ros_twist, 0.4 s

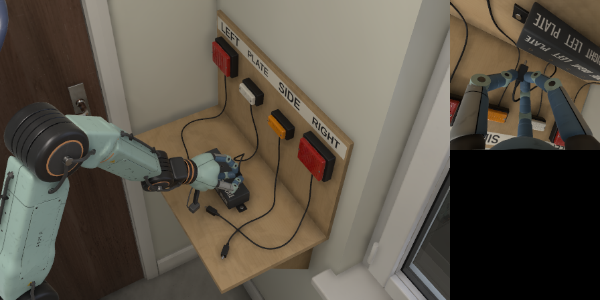R 521 139 94, 84 6 -54, -3 100 6, 5, tips 0 -22 145, 7 2 147, -3 2 145. Base. Camera 108 -615 1109, 31 60 -73, 89 -46 0

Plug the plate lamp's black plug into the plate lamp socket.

twist: {linear: {x: -0.002, y: 0.000, z: -0.036}, angular: {x: 0.00, y: 0.00, z: 0.00}}
gripper: {position: 0.031}
thumb: {thumb_x: 0.000, thumb_y: 0.000, thumb_z: 0.000}
index: {index_x: 0.000, index_y: 0.000, index_z: 0.000}
middle: {middle_x: 0.000, middle_y: 0.000, middle_z: 0.000}
cmd_vel: {linear: {x: 0.000, y: 0.000}, angular: {z: 0.000}}
